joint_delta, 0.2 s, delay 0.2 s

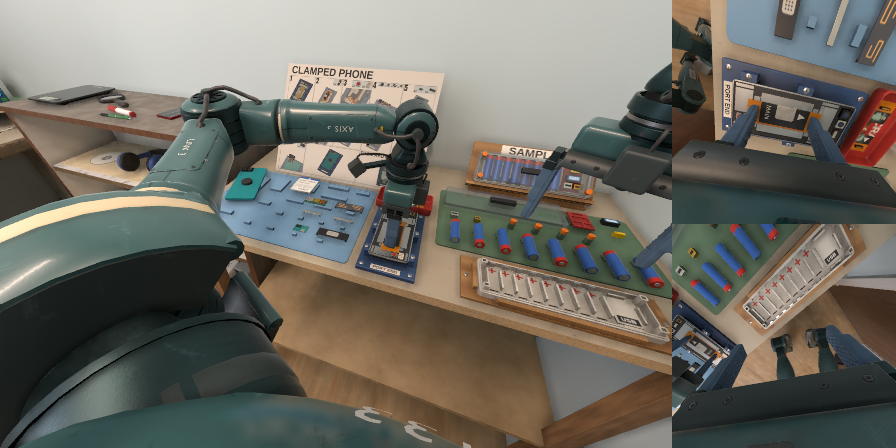R joints 111 3 -91 68 -71 98 -114, 479 38 175, 0 0 -100, 0 -100 0, 110. L joints 97 60 -94 107 -86 91 -14, 439 280 43, 0 0 -100, 88 47 0, 68. Torso joints 252. Base. Head 48 40. Camera 85 63 389, 51 57 -64, 74 -67 0

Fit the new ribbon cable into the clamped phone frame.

R500500500499500500500500 L508499507499507510500500 B500500500
